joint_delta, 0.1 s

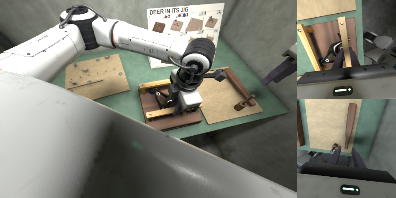R joints 100 24 -117 43 -67 83 -23, 629 -298 163, 0 0 -100, 61 -79 0, 44. L joints 81 18 -89 108 -99 91 38, 367 19 107, 0 0 -100, -79 -61 0, 23. Torso joints 366. Base. Head 25 59. Camera 131 29 539, 46 22 -86, 42 -91 0

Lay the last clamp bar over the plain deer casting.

L500498499497501501499515 B500500500
